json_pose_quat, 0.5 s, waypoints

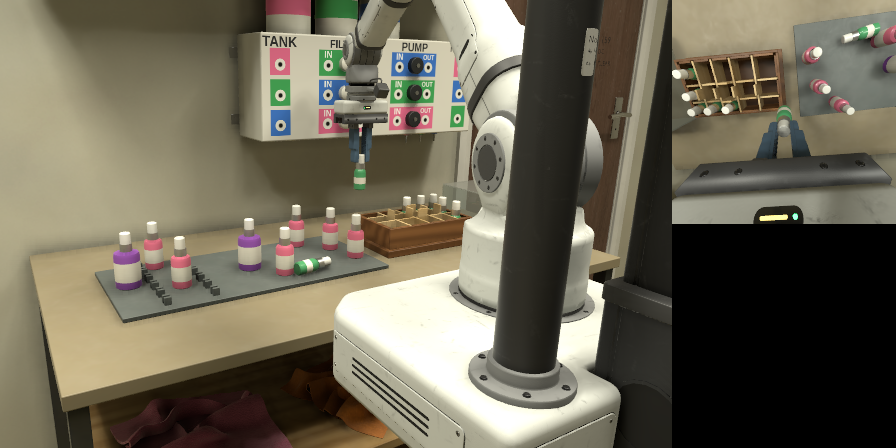R 668 -165 198, -1 0 -100, 1 100 0, 17. Base. Camera -368 515 382, 83 -50 -26, -51 -86 2
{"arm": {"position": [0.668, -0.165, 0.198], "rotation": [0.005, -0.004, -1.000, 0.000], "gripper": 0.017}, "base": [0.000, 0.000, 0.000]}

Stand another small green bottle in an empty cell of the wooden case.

{"arm": {"position": [0.665, -0.250, 0.176], "rotation": [0.005, -0.004, -1.000, 0.002], "gripper": 0.000}}
